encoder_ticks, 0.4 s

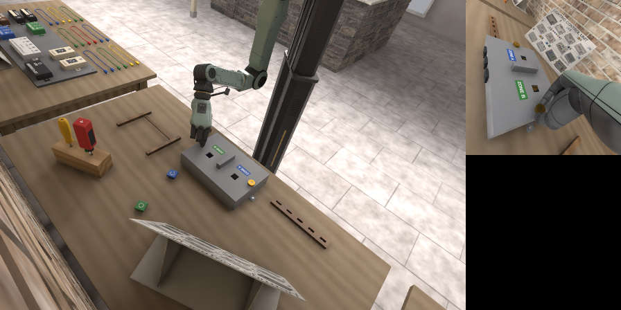R joints -43 -6 120 29 -84 -42, 300 359 82, 1 7 -100, 0 100 7, 10, tips 20 36 149, 21 78 151, 8 53 90, -13 48 80. Torso joints 731. Base. Camera 321 1163 835, -14 -69 -71, -99 2 17
1561,1984,3413,2375,1089,1565,10,20,36,149,21,78,151,8,53,90,-13,48,80,731,0,0,2048

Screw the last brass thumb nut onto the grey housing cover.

1560,1984,3413,2374,1090,1566,0,23,69,136,27,46,137,8,52,83,-13,49,74,731,0,0,2048
